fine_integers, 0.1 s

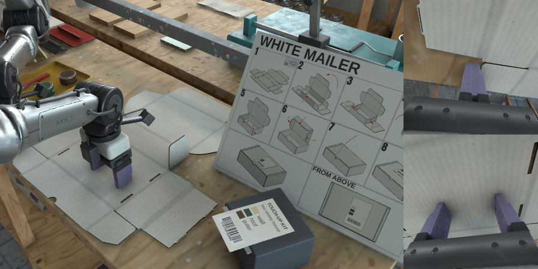R 384 -144 15, 0 0 -100, 83 -55 0, 72. L 147 -90 13, 0 0 -100, 83 -55 0, 0. Base. Camera 660 -738 604, -11 78 -62, 99 13 0
38445,-14420,1482,27679,14857,0,7214,14727,-8996,1296,-27636,-14874,4,0,0,0,0

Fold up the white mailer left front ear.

38428,-14416,543,27678,14838,-13,7214,15146,-9223,1110,-27648,-14875,2,33,19,-5,-1
